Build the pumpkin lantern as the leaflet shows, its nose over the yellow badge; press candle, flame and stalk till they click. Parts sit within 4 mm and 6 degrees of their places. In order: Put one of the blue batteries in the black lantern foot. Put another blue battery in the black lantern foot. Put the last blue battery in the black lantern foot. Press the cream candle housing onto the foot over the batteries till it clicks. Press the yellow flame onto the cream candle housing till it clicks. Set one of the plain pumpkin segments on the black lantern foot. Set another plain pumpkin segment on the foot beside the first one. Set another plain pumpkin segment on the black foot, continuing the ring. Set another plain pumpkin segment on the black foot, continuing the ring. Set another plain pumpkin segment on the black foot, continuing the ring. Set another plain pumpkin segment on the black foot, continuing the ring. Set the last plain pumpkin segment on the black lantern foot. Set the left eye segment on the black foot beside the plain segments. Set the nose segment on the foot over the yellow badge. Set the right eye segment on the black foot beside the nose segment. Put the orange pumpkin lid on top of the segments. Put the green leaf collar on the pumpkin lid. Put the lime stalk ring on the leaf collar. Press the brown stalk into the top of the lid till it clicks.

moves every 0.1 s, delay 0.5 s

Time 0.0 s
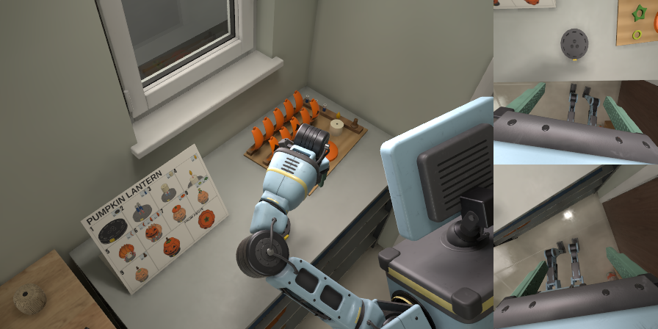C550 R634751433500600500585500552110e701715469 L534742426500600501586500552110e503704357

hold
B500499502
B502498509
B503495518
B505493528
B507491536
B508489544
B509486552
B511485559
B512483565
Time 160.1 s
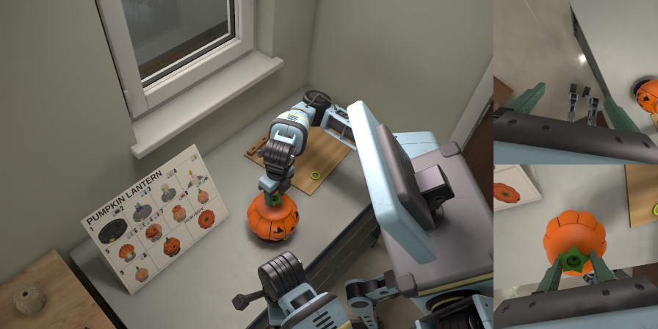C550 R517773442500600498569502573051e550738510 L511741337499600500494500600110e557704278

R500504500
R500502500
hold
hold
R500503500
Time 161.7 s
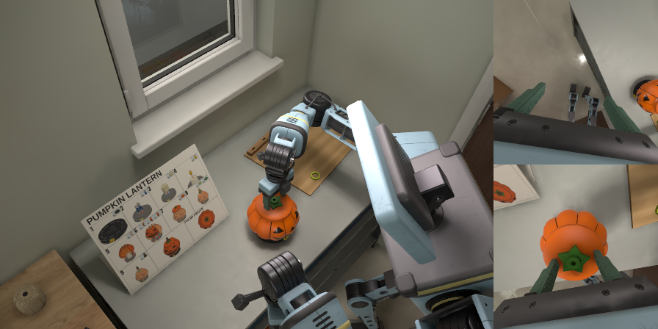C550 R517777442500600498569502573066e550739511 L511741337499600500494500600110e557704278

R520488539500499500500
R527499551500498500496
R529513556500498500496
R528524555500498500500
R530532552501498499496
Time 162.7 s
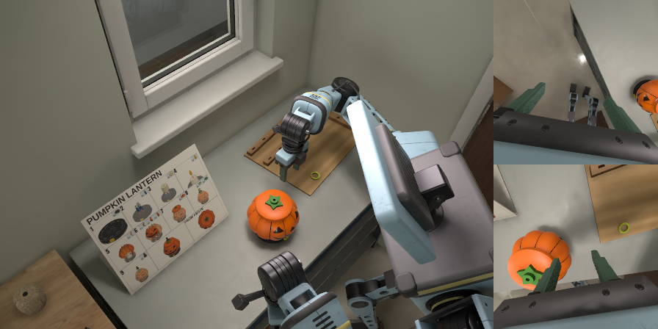C550 R531774470499600497567502575058e579738529 L511742337499600500494500600110e557704278

R524533517500499500497
R514530509500499500497
R506522504
R501514501
R500507500
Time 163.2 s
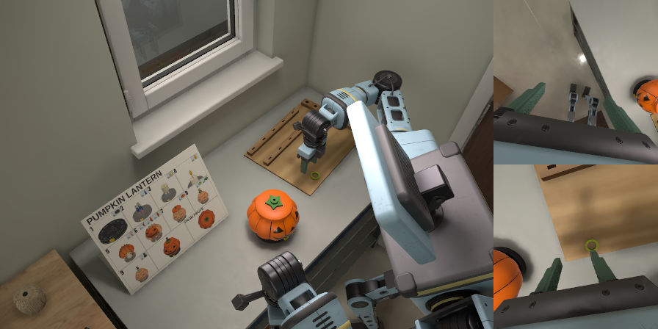C550 R551793492499600499563502577054e616736534 L511742337499600500494500600110e557705278

hold
R500500500
hold
R499501500
R499505499
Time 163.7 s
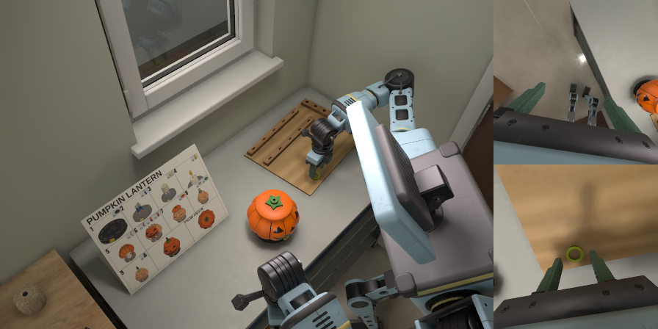C550 R558807497499600499562502578051e624733533 L511742337499600500494500600110e557705278

R499510499
R499511500
R500509500
hold
R500501500
hold
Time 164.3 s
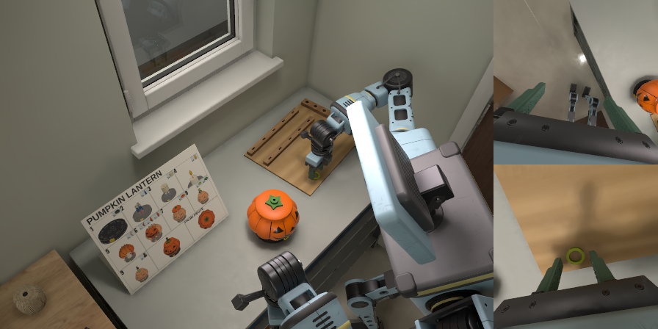C550 R558809496499600499562502578051e624733533 L511742337499600500494500600110e557705278

hold
R500500500500500500496
hold
R500500500500500500496
hold
R500500500500500500496
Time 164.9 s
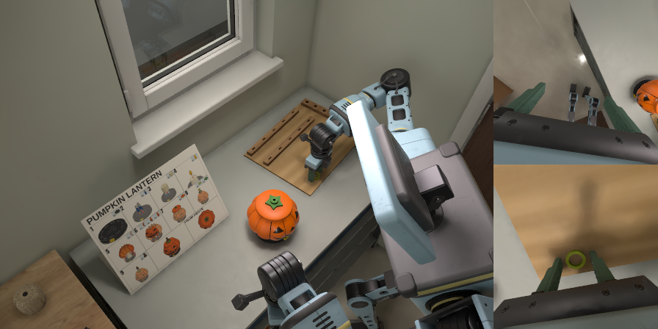C550 R558812497499600499562502578051e622734533 L511742337499600500494500600110e557705278

hold
R500500500500500500496
hold
R500500500500500500496
hold
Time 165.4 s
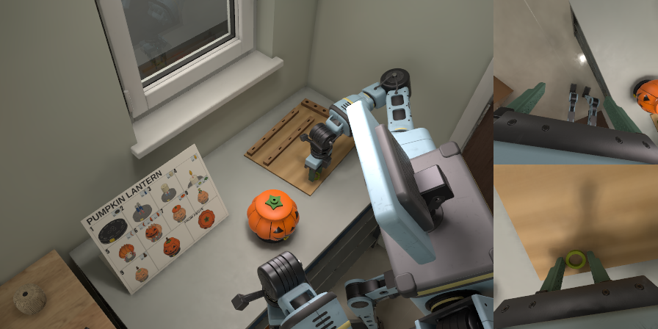C550 R558812497499600499562502578039e622734533 L511742337499600500494500600110e557705278

R500499500
R500493500e502503499
R498486499e505504500
R493475495
R485466490
R473462482500499500500
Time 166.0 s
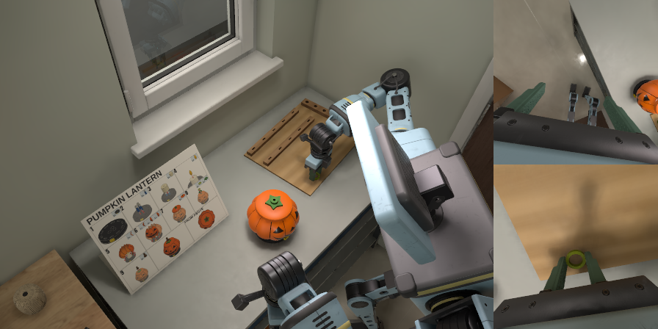C550 R558812497499600499562502578034e622734533 L511742337499600500494500600110e557705278

R464462475
R461464470500498500500
R463464466500498500500
R468462462500498500500
R472462460500498500500
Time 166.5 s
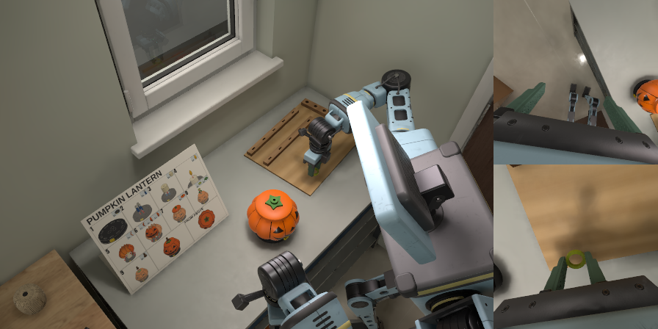C550 R555802494499600499562502578034e621735534 L511741337499600500494500600110e557704278

R475464457e439494480
R476468454500499500500e441491475
R475475452500498500500e443490469
R475482453e449491467
R477491458e459492469
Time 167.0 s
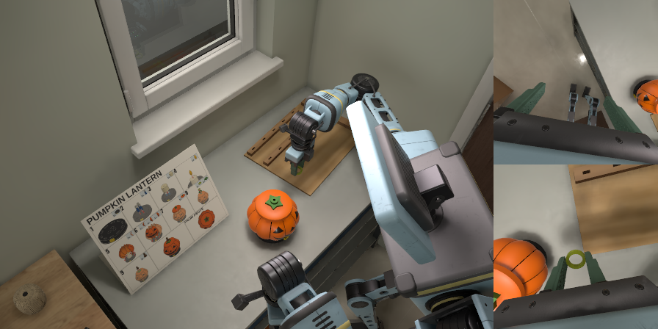C550 R536781478499600499559501580034e590739533 L511742337499600500494500600110e557704278

R480499465499499500500e470492474
R485507476e483493484
R491513485500499501500e491497491
R496514493e495503495
R499511498
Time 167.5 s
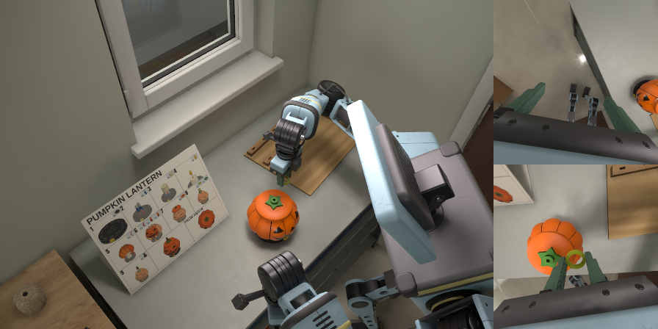C550 R523766454500600499557501582034e559734518 L511741337499600500494500600110e557704278

R500507501
hold
hold
hold
R501504500
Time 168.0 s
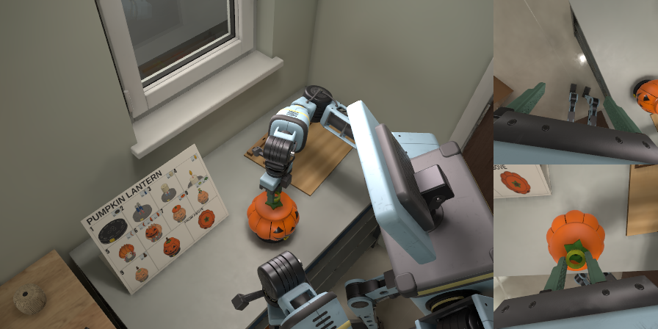C550 R516769441500600499556501583034e549732509 L511741337499600500494500600110e557704278

R501507500
R500509500
R500508500
R500506500
hold
hold
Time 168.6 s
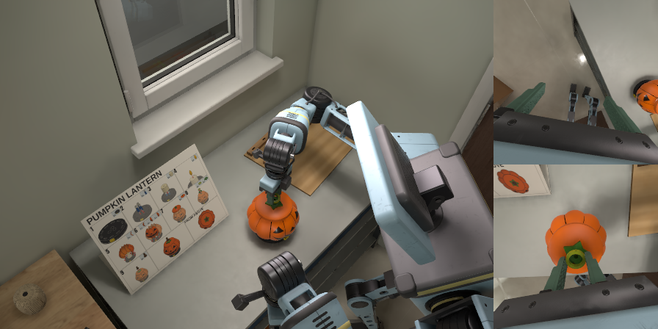C550 R516771442500600499556501583034e549734510 L511741337499600500494500600110e557705278

R499504500
R499505500
hold
hold
hold
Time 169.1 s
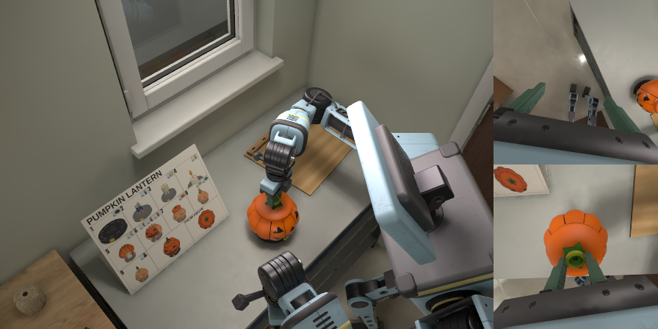C550 R516774441499600499556501583034e550735510 L511741337499600500494500600110e557705278

R500501500500500500514
R500499500
R500492500
R500484502
R504476511500501500500
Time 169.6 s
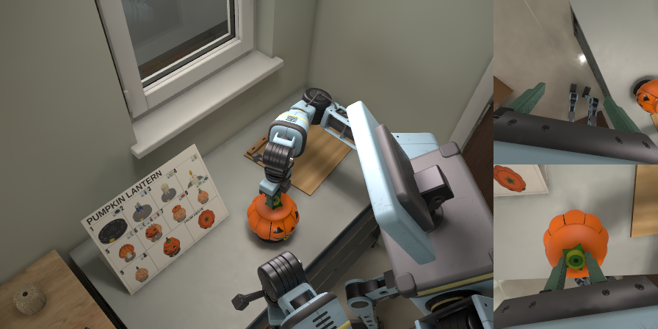C550 R516775441500600499556501583034e549735510 L511742337499600500494500600110e557705278

R509471522500502500500
R516472538500503500500
R521479551500503500500e542495532
R525492556500503500500
R527504556500504500496
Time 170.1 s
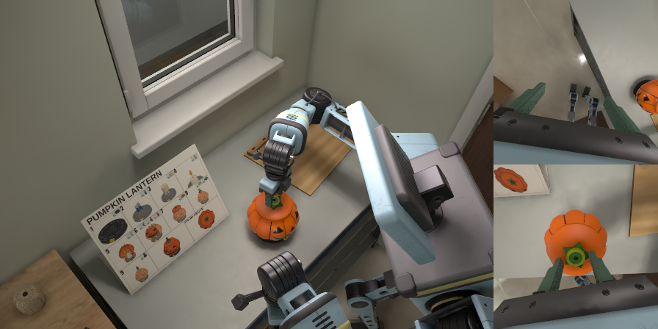C550 R516772442500600499556501583048e549734510 L511742337499600500494500600110e557705278

R531513554500504500500
R535518552501504499500
R538519551501504499496
R540519550500505500500
R541518549500505500496e573508503
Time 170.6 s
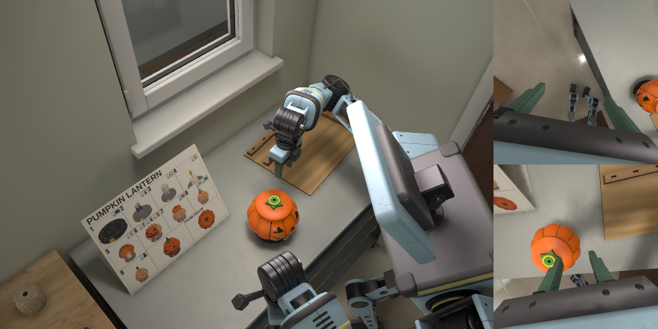C550 R525760463499600499560502580048e567731523 L511741337499600500494500600110e557704278

R542517548501505500500e572510496
R542517548500505500500e571505489
R542516548500505499500e565496483
R542516548501504499500e559499480
R542515548501504500500
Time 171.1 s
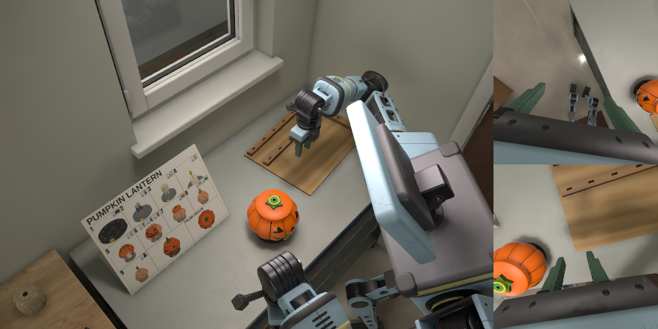C550 R544769491499600499566502575040e605737535 L511742337499600500494500600110e557704278

R542515548500505500500
R543517548500505499500e536504478
R542516547501504500500e531506479
R542515547501503500500e524506482
R540514544501503500500e517504486
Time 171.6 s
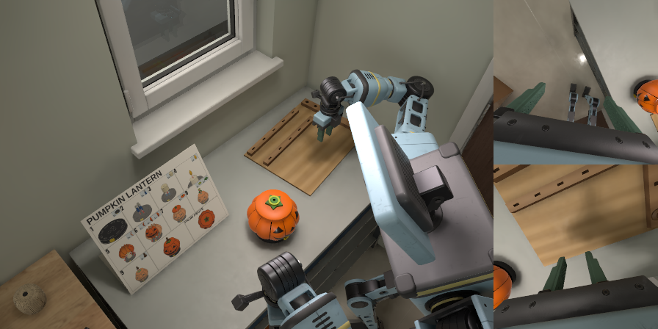C550 R566779517499600499573501569036e642739528 L511742337499600500494500600110e557705278

R536514540500503500500e513503489
R529512534e507501494
R523510527501502499500e502502498
R515509518
R509508511
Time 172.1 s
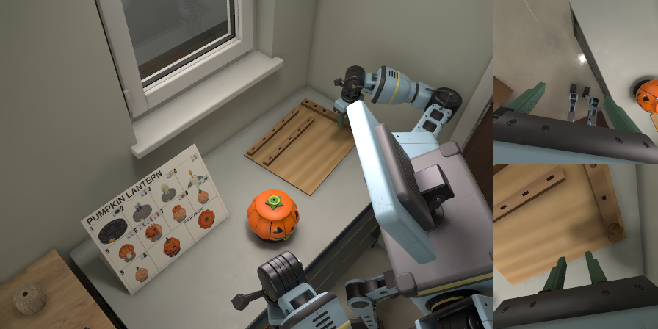C550 R589787543498600499578502563036e661741516 L511741337499600500494500600110e557704278

R504509505
R501509501
R500506500
hold
hold
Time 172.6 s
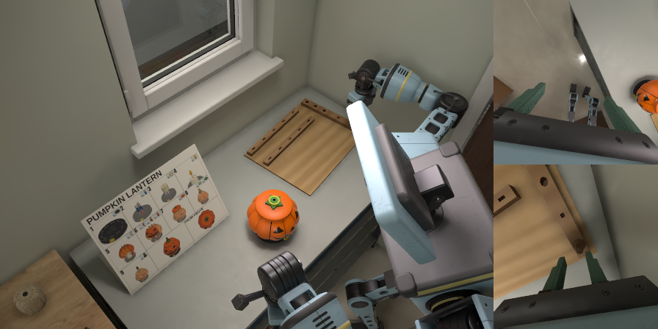C550 R603794560498600499580502560036e665743513 L511742337499600500494500600110e557705278

hold
R499505500
R499511500
R499516500e499509500
R500517500
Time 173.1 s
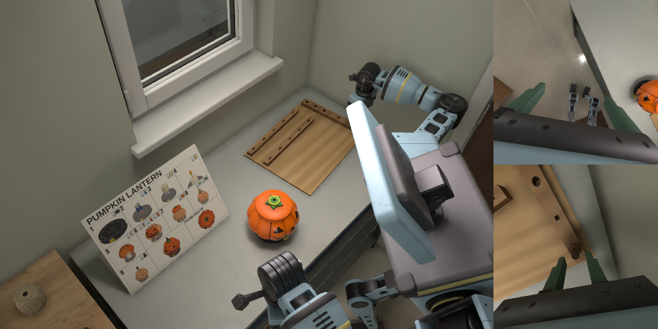C550 R604797562498600500580502559036e665744513 L511741337499600500494500600110e557704278

R500514500
R500509500500500501464
R500505499
hold
R500500500
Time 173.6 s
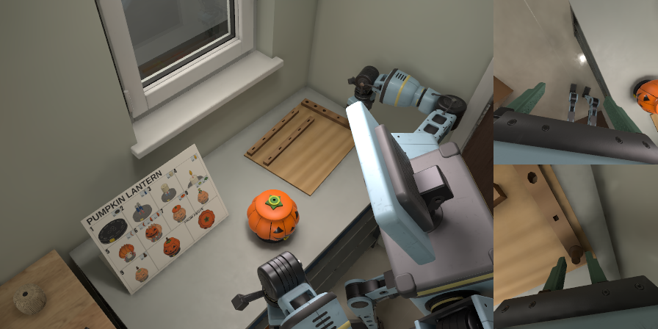C550 R604802562498600500580502559036e665745513 L511742337499600500494500600110e557705278

R500499500
R500494500
R499489500
R496487498
R491487496
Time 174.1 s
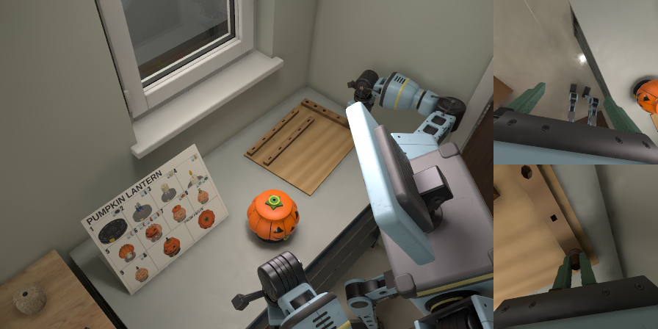C550 R604806561497600500580502559016e665747513 L511741337499600500494500600110e557705278

R479486490e491499508
R467485484e486500512
R455482478e479497517
R449480474e472493521
R446479471e467494522
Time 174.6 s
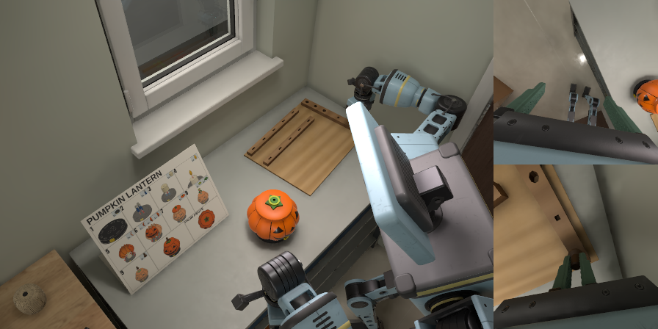C550 R603801561497600500580502559015e665745513 L511742337499600500494500600110e557705278

R446480470e463495522
R447480468e460496521
R448479467e457495519
R451481465499501500500e454495517
R453481462e453495514
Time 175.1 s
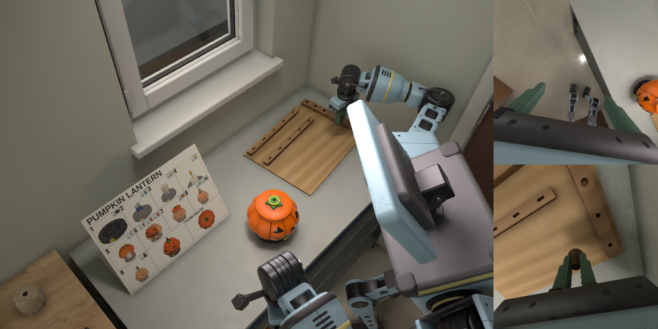C550 R582791550498600500580502560015e656743520 L511741337499600500494500600110e557704278

R456480457e451494511
R463483452e453498508
R470483446
R479485442500500500500
R486487439
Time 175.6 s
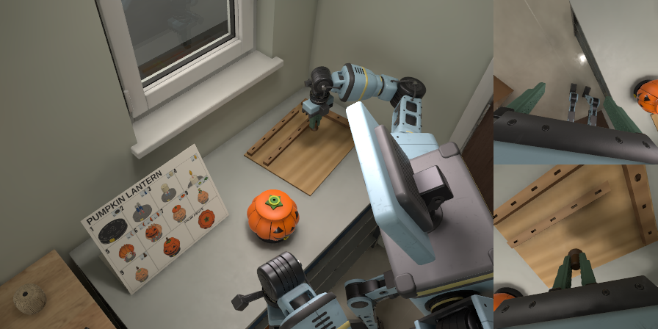C550 R554780532498600499581502559015e633741531 L511741337499600500494500600110e557705278

R488487438
R487486438
R484485440
R480485441e441489482 Le500501500
R477485442
